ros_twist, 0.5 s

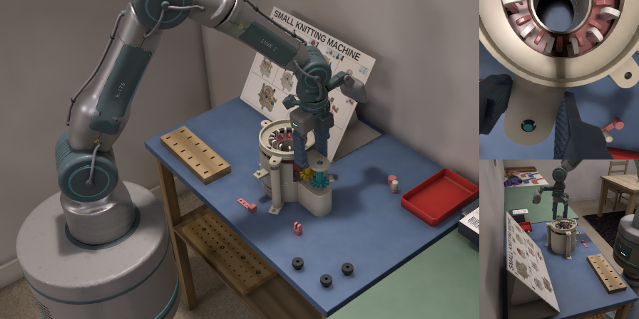R 536 -184 156, 11 1 -99, 99 -2 11, 46. Base. Camera -309 -1098 1160, 43 64 -63, 79 -61 -8

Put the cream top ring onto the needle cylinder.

twist: {linear: {x: 0.000, y: 0.001, z: -0.018}, angular: {x: 0.00, y: 0.02, z: 0.00}}
gripper: {position: 0.037}
cmd_vel: {linear: {x: 0.000, y: 0.000}, angular: {z: 0.000}}
